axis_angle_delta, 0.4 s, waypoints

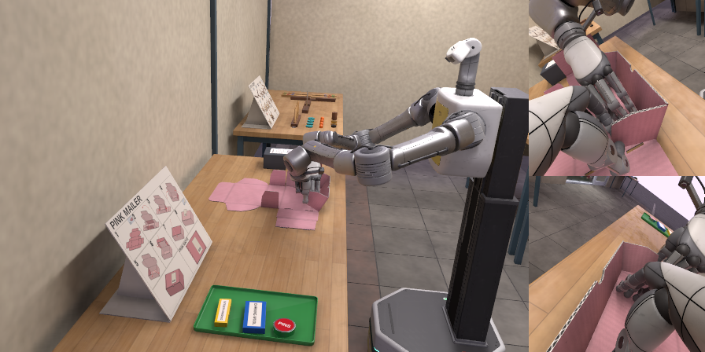R 564 7 17, -5 3 -100, -1 100 3, 104, tips 9 -11 133, 25 113 135, 6 113 135, -12 114 131. L 594 129 42, -12 0 -99, -1 100 0, 0, tips 18 -42 122, 20 -59 123, 7 -49 68, -11 -46 60. Base. Camera 524 1815 784, 13 -93 -36, -99 -15 3

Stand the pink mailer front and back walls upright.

right position: -0.1 -0.2 -1.0; rotation: -0.94 0.34 0.09 2.7; gripper: 10.4; thumb: 0.0 0.1 0.0; index: 0.0 0.0 0.0; middle: 0.0 -0.2 0.3; ring: 0.0 0.0 0.0
left position: 0.1 0.0 0.0; gripper: 1.0; thumb: -0.2 1.1 0.0; index: -0.2 -1.1 0.0; middle: 0.0 0.1 0.6; ring: 0.0 0.2 0.6
base: 0.0 0.0 0.0
